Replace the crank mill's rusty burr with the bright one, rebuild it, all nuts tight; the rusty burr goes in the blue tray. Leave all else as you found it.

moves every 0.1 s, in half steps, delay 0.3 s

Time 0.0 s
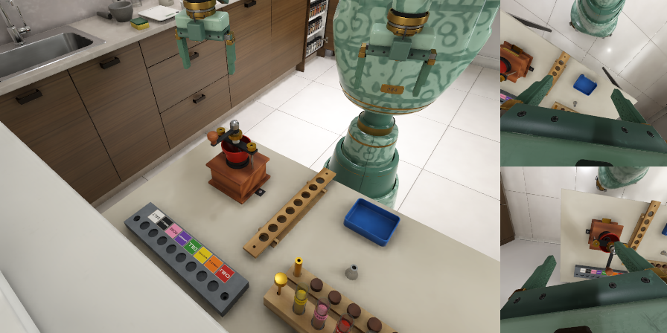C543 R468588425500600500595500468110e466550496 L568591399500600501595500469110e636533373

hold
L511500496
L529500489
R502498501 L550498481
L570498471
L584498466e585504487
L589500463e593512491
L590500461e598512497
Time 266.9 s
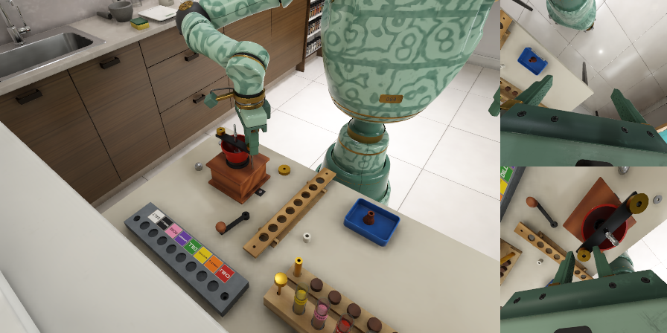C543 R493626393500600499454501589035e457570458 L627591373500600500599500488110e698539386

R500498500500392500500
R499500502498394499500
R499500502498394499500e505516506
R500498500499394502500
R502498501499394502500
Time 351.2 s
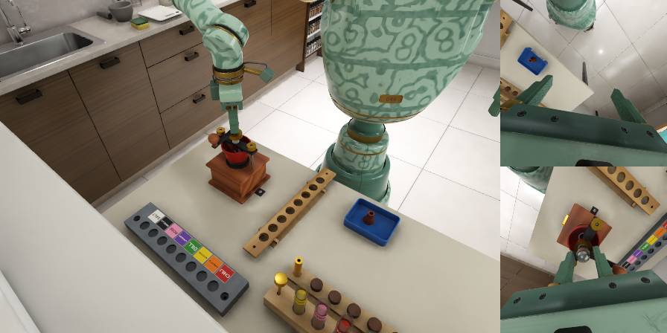C543 R482616402500600500507500400035e454546468 L627591372500600501599500488110e698539386

R500500500500402500500
R500498500500398500500
R502498501500398500500
R502498501500398500500
R500498500500398500500
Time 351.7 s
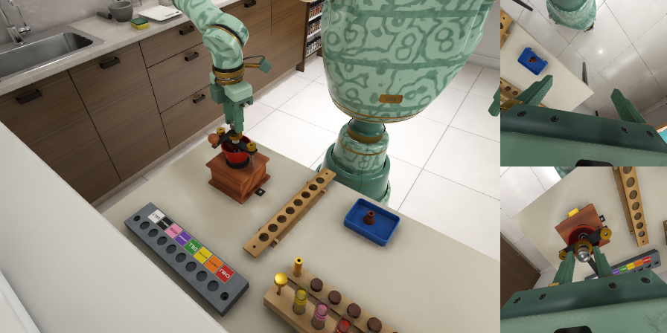C543 R482615402500600500570500429035e454546468 L627591373500600500599500488110e698539386

R500500500500400500500
R499500502500400500500
R500498503500398500500
R502498501500398500500
R500498500500398500500
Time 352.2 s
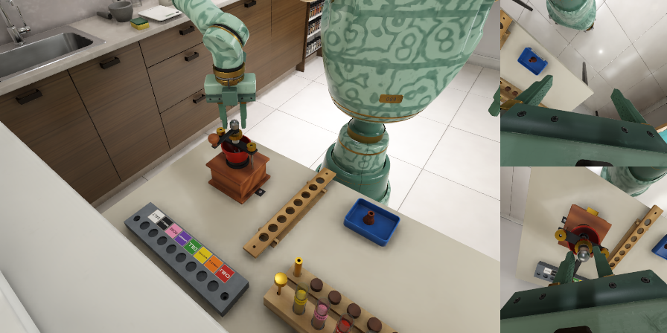C543 R482615402500600501600500508035e454546467 L627591373500600500599500488110e698539386

R500498500498398499500
R500500500498400499500
R500500500500398500500
R499498502500398500500
R500498500500398500500
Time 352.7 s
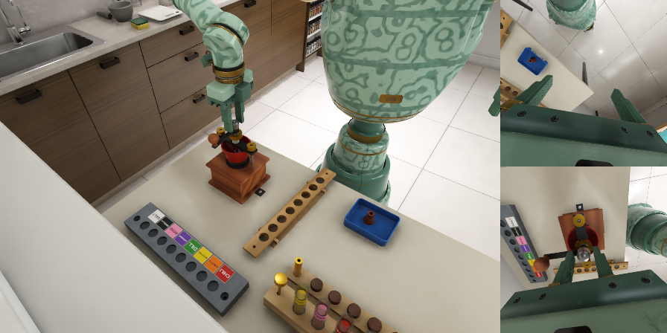C543 R482615402500600500542500591035e454546468 L627591373500600500599500488110e698539386

R502498501499398502500
R502498501497400500500
R499498502500398500500
R499500502500396500500
R500500500500398500500
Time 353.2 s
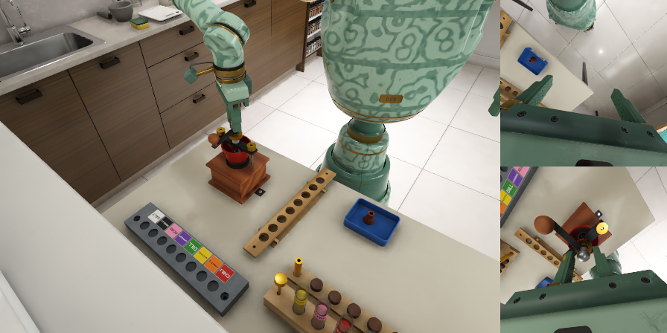C543 R482615402500600500450500587035e454545468 L627591373500600500599500488110e698539386

R500498500500398500500
R500498500500396500500
R502498501498398499500
R502498501498406499465
R500498500500440500500
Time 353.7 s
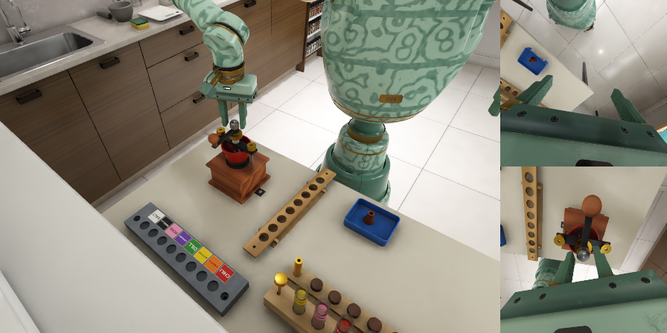C543 R482615402500600500400500507035e454545468 L627591373500600500599500488110e698539386

R500500500500480500500
hold
R500500500500508500500
R500500500500546500500
R500502500500588500500
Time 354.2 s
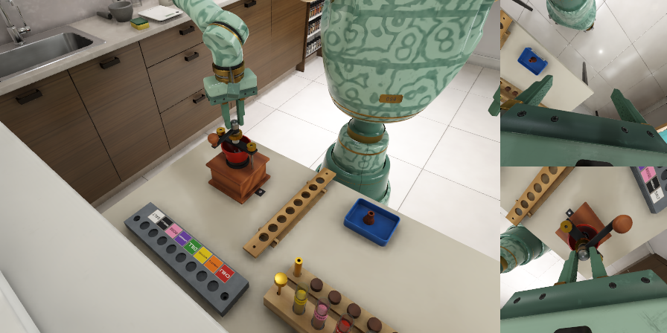C543 R482615402500600500407500463023e454545468 L627591373500600500599500488110e698539386

R500502500500606500500
R500504500500610500500
R500504500500612500500
R500506500500610500500
R499506502500610500500
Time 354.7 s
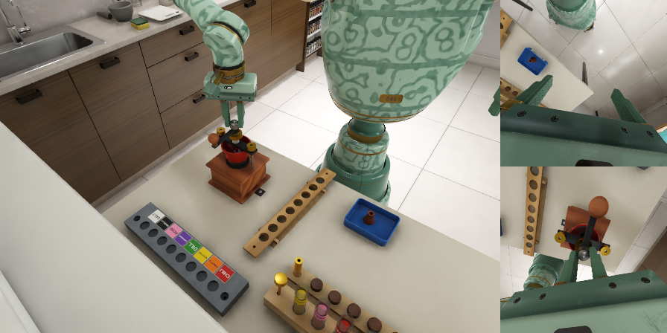C543 R482615402500600499407500537023e454545468 L627591373500600500599500488110e698539386

R499506502501610498500
R499506502501610498500
R499506502502612501500
R499506502502612501500
R499506502501610498500
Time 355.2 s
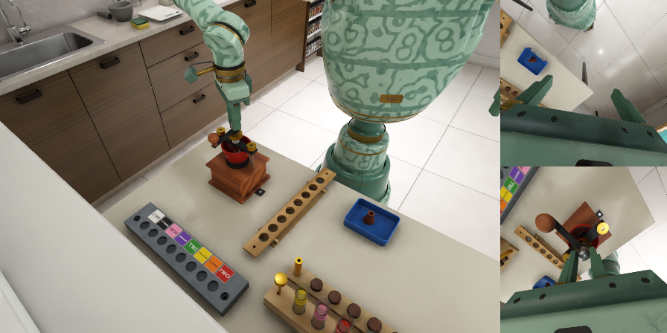C543 R483615402500600500474500597023e454545468 L627591373500600500599500488110e698539386

R499506502501610498500
R499506502502610501500
R499506502503610500500
R500506503501610498500
R500506503500610500500
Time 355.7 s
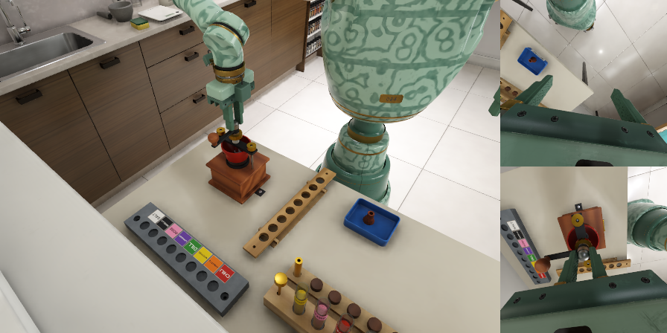C543 R482615402500600500578500563023e454545467 L627591373500600500599500488110e698539386

R500506503501610498500
R500506503501610498500
R500506503501612498500
R500506503501610498500
R500506503501612498500
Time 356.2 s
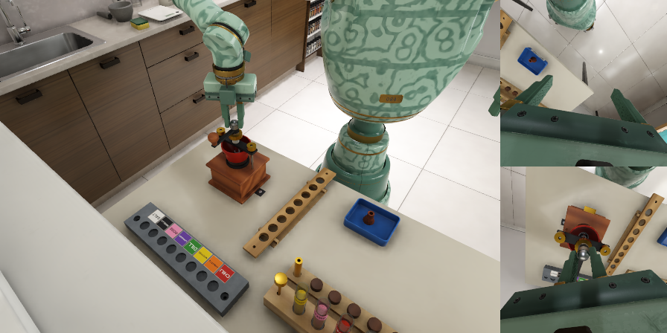C543 R482615402500600500597500474023e454545468 L627591373500600500599500488110e698539386

R500506503500610500500e499508502 Le499500502
R502506501500604500500
R502506501501564498500
R502506501501522498500
hold
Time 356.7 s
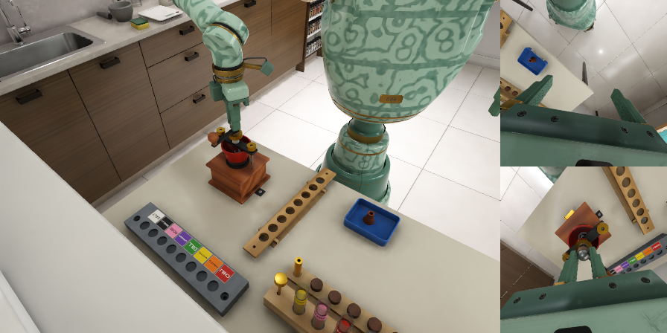C543 R482615402500600500518500402023e454545468 L627591373500600500599500488110e698539386

R502506501500500500500
hold
hold
R502506501500498500512
hold
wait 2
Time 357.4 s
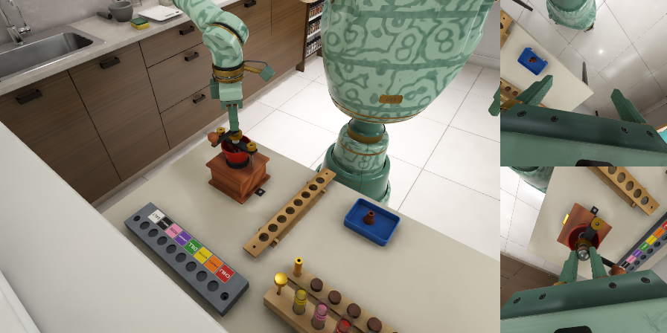C543 R482615402500600500508500400023e454545468 L627591373500600500599500488110e698539386

R502498501500492500500
R502498501500456500500
R500500500500416500500
R499500502500398500500
R499498502500394500500
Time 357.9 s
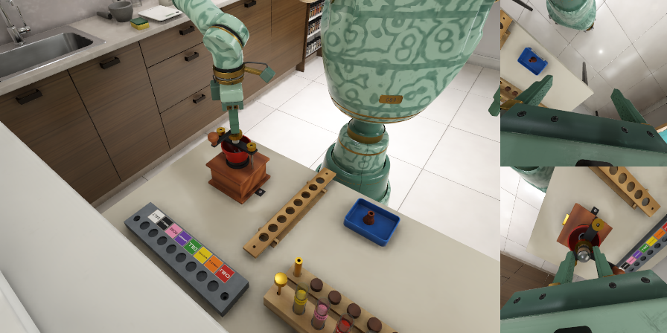C543 R483616402500600500515500401035e454546468 L627591373500600500599500488110e698539386

R500498500500392500500
R500498500500394500500
R500498500500394500500
R500500503500394500500
R500500503500396500500
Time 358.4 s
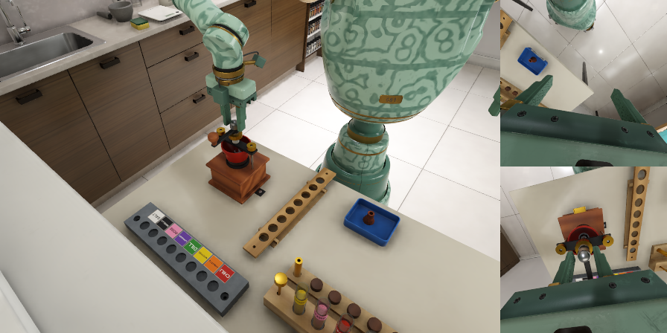C543 R482616402500600500585500447035e454546468 L627591373500600500599500488110e698539386

R500498500500394500500
R500498500500394500500
R500500500500394500500
R500500500500394500500
R500498500500396500500
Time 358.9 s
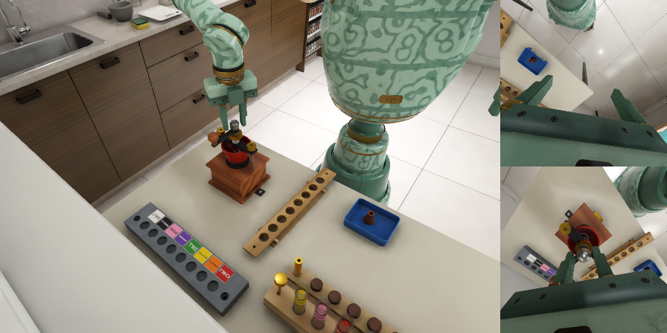C543 R482615402500600500585500552035e454546468 L627591373500600500599500488110e698539386

R502498501500394500500
R502498501498392499500
R499498502498394499500
R499500502500394500500
R500500500500394500500
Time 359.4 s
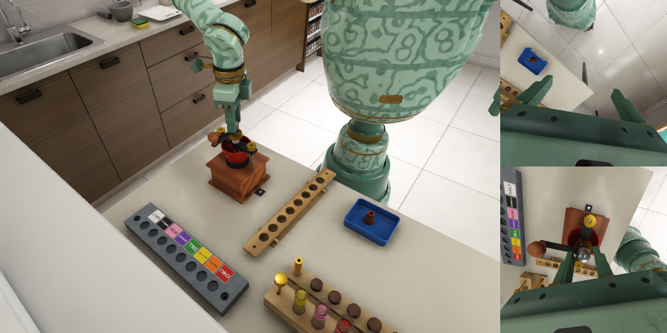C543 R482615402500600500502500600035e454546468 L627591373500600500599500488110e698539386

R500498500500396500500
R500498500499396502500
R500498500497394500500
R502498501498394499500
R500498503500392500500
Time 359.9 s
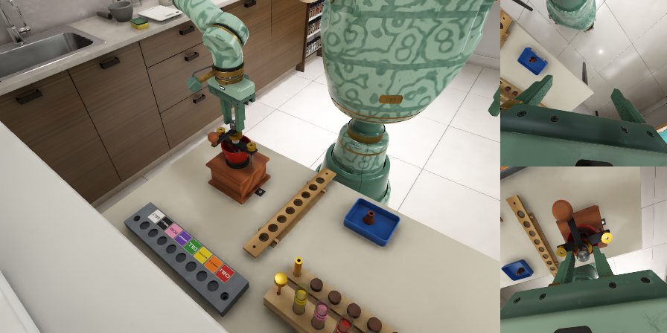C543 R482615402500600500417500556035e454546468 L627591373500600500599500488110e698539386

R500500500500392500500
R500500500500402500465
R500498500500438500500
hold
hold
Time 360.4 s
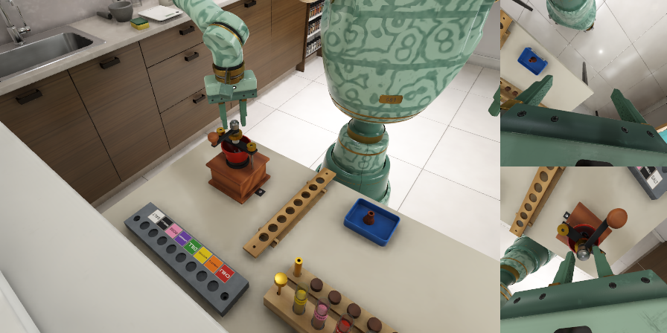C543 R482615402500600500405500470035e454545468 L627591373500600500599500488110e698539386

R500498500500508500500
R500500500500546500500
R500500500500588500500
R500500500500606500500
R499502502500610500500
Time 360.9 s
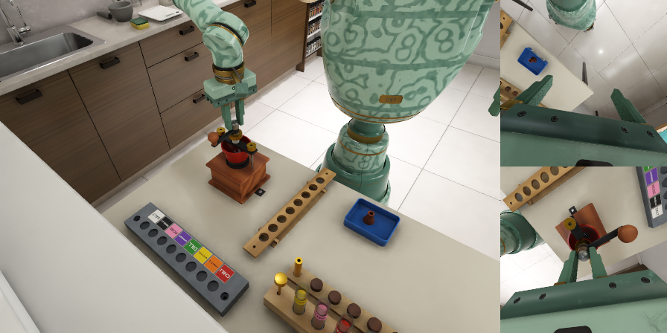C543 R482615402500600500413500451023e454545468 L627591373500600500599500488110e698539386

R499502502500612500500
R499504502500610500500
R499504502500608500500
R497506500500610500500
R497506500501610498500
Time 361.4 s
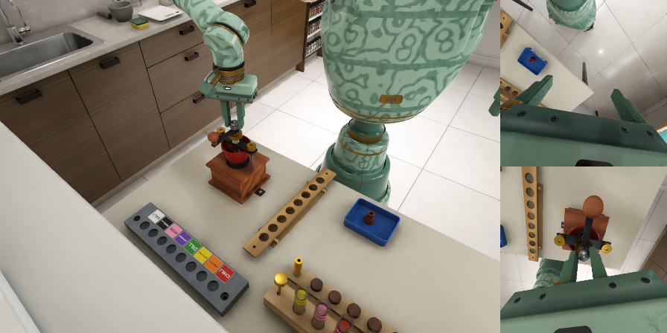C543 R482615402500600500407500538023e454545468 L627591373500600500599500488110e698539386

R497506500501610498500
R499506502502610501500
R499506502502612501500
R498506503503610500500
R498506503501610498500
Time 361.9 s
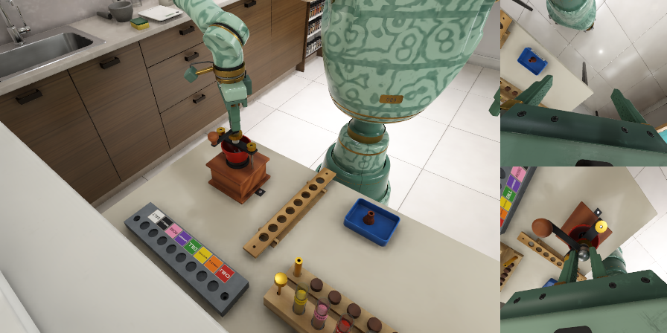C543 R482615402500600500484500599023e454545468 L627591373500600500599500488110e698539386

R498506503500610500500
R498506503503610500500
R498506503503610500500
R498506503503610500500
R499506502500610500500
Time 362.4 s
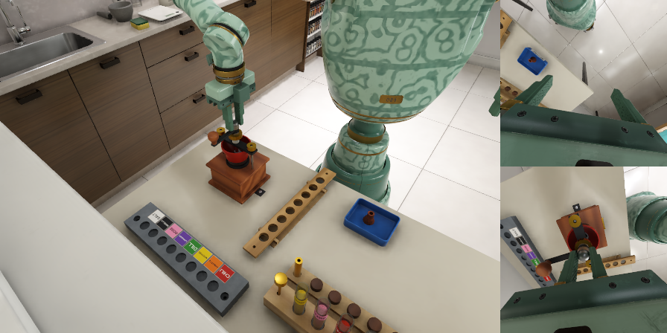C543 R482615402500600500584500555023e454545468 L627591373500600500599500488110e698539386

R500506503500610500500
R500506503501610498500
R500504503501612498500
R499504502500612500500e499508502 Le499500502
R499502502500612500500
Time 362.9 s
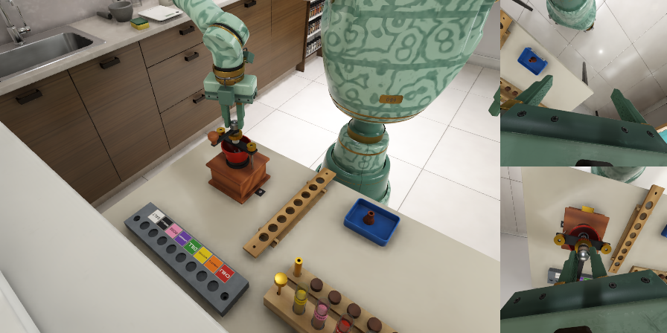C543 R482615402500600500594500466023e454545468 L627591373500600500599500488110e698539386

R499502502501612498500
R499502502501604498500
R499502502500566500500
hold
hold
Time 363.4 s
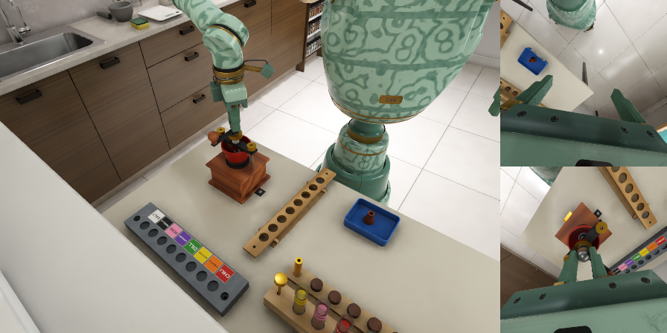C543 R482616402501600500509500400024e454545468 L627591373500600500599500488110e698539386

hold
R502500501500500500512
hold
hold
hold
